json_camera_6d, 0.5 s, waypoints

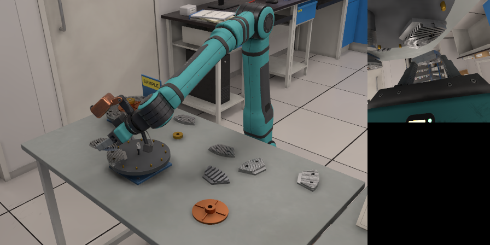R -246 59 1291, -74 42 52, -33 45 -83, 62. Camera 753, -4 -88 -46
{"arm": {"position": [-0.246, 0.059, 1.291], "rotation": [0.583, 0.789, 0.194, -0.333, 0.449, -0.829], "gripper": 0.062}}

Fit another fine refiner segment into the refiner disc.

{"arm": {"position": [-0.166, 0.104, 1.246], "rotation": [0.598, 0.766, 0.237, -0.251, 0.460, -0.852], "gripper": 0.051}}
